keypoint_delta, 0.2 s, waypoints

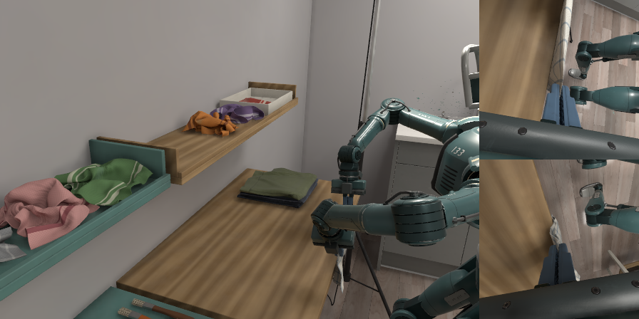R 381 640 1242, -1 96 -28, 91 -11 -40, 2. L 296 642 1009, 34 81 47, 90 -14 -40, 3. Base. Camera 1509, 0 33 94, 100 -1 0

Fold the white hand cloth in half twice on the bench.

R480510509506498497498499501 L484509507499499501507498497
